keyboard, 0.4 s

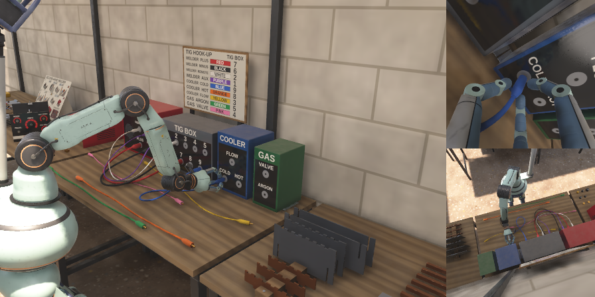R -17 718 1638, 67 28 68, 71 -48 -51, 29, tips 0 -26 146, 19 11 146, -17 10 147. Base. Camera 782, 0 33 94, 100 -1 0

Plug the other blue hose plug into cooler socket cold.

> x4 middle 4 -2 0
